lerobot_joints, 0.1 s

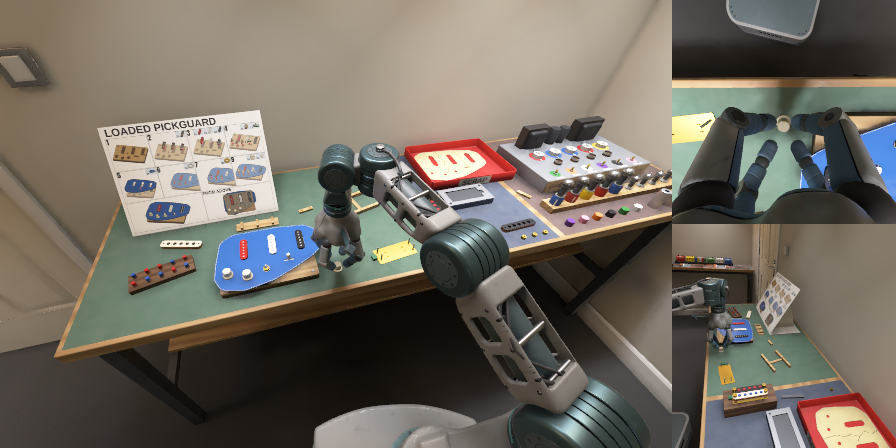R joints 79 -109 54 36 -52 90 25, 489 134 47, 0 0 -100, 54 84 0, 34, tips 0 -27 158, 26 0 157, 0 27 157, -26 0 157. Torso joints 437. Base. Head -3 44. Camera 22 159 614, 72 -3 -69, -5 -100 0
{"j1.pos": 78.6, "j2.pos": -108.7, "j3.pos": 54.4, "j4.pos": 35.6, "j5.pos": -51.7, "j6.pos": 90.0, "j7.pos": 24.7, "grip.pos": 21, "thumb_x.pos": 0.0, "thumb_y.pos": -26.7, "thumb_z.pos": 157.6, "index_x.pos": 26.3, "index_y.pos": 0.0, "index_z.pos": 157.4, "middle_x.pos": 0.0, "middle_y.pos": 26.7, "middle_z.pos": 157.2, "ring_x.pos": -26.2, "ring_y.pos": 0.0, "ring_z.pos": 157.4, "t1.pos": 437.4, "forward.pos": 0.0, "left.pos": 0.0, "turn_left.pos": 0.0, "pan.pos": -2.7, "tilt.pos": 44.0}

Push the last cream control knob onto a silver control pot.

{"j1.pos": 80.3, "j2.pos": -110.1, "j3.pos": 56.5, "j4.pos": 33.5, "j5.pos": -52.4, "j6.pos": 90.0, "j7.pos": 25.2, "grip.pos": 21, "thumb_x.pos": 0.0, "thumb_y.pos": -26.6, "thumb_z.pos": 157.6, "index_x.pos": 26.7, "index_y.pos": 0.0, "index_z.pos": 156.7, "middle_x.pos": 0.0, "middle_y.pos": 27.6, "middle_z.pos": 157.2, "ring_x.pos": -26.0, "ring_y.pos": 0.0, "ring_z.pos": 157.5, "t1.pos": 437.4, "forward.pos": 0.0, "left.pos": 0.0, "turn_left.pos": 0.0, "pan.pos": -2.6, "tilt.pos": 44.0}
